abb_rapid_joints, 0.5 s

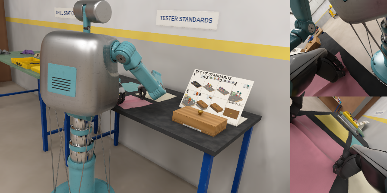R joints 37 30 -32 87 65 -71 -42, 502 -166 15, 0 1 -100, 41 91 1, 0, tips 14 35 123, 20 42 123, 4 42 122. L joints 46 10 -68 95 68 -73 -45, 311 -81 16, -1 -2 -100, 41 91 -2, 0, tips 17 -35 123, 23 -49 123, 4 -45 125. Torso joints 349. Base. Camera -1022 -796 548, 89 35 -30, 39 -92 8
T_ROB_R: MoveAbsJ [37.0,29.8,-32.4,86.9,64.9,-71.0,-41.6], vmax, fine, tool0;
T_ROB_R: g_MoveTo 0.0;
T_ROB_R: Set_thumb [13.6,35.5,122.6];
T_ROB_R: Set_index [20.4,42.1,122.6];
T_ROB_R: Set_middle [3.9,41.5,122.3];
T_ROB_L: MoveAbsJ [45.9,9.9,-67.8,95.4,68.0,-73.3,-45.2], vmax, fine, tool0;
T_ROB_L: g_MoveTo 0.0;
T_ROB_L: Set_thumb [17.2,-34.6,123.0];
T_ROB_L: Set_index [22.6,-49.2,123.4];
T_ROB_L: Set_middle [4.4,-45.2,124.6];
Set_torso [348.9];
Set_base [0.0,0.0,0.0];

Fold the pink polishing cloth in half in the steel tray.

T_ROB_R: MoveAbsJ [37.2,29.5,-32.6,86.9,64.9,-71.2,-41.7], vmax, fine, tool0;
T_ROB_R: g_MoveTo 51.7;
T_ROB_R: Set_thumb [15.1,13.5,124.4];
T_ROB_R: Set_index [21.9,82.2,125.4];
T_ROB_R: Set_middle [4.0,79.7,125.9];
T_ROB_L: MoveAbsJ [45.9,9.9,-67.8,95.2,68.0,-73.3,-45.3], vmax, fine, tool0;
T_ROB_L: g_MoveTo 0.5;
T_ROB_L: Set_thumb [17.9,-55.7,114.7];
T_ROB_L: Set_index [19.4,-38.7,118.0];
T_ROB_L: Set_middle [5.0,-38.8,120.7];
